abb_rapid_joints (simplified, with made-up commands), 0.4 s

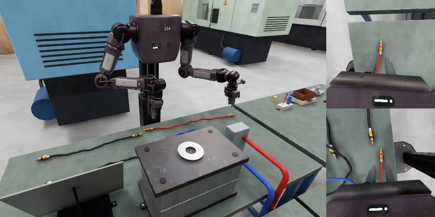R joints -2 29 -56 120 35 -106 118, 281 -118 972, -1 -18 -98, -100 8 0, 24. L joints -12 3 30 109 -4 -94 59, 348 450 972, 2 18 -98, 99 -12 0, 24. Torso joints 933. Base. Camera 1180 -451 1586, -79 35 -51, 40 92 1
T_ROB_R: MoveAbsJ [-2.2,29.5,-55.7,120.0,35.4,-106.2,117.7], v10, fine, tool0;
T_ROB_R: g_MoveTo 24.4;
T_ROB_L: MoveAbsJ [-12.5,2.7,29.7,109.4,-3.9,-93.8,58.8], v10, fine, tool0;
T_ROB_L: g_MoveTo 24.4;
Set_torso [933.4];
Set_base [0.0,0.0,0.0];

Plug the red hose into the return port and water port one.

T_ROB_R: MoveAbsJ [-2.5,28.9,-56.1,118.8,36.2,-105.6,119.3], v30, fine, tool0;
T_ROB_L: MoveAbsJ [-12.8,2.9,29.0,108.4,-3.1,-92.9,60.1], v20, fine, tool0;
Set_base [-0.1,0.0,0.0];
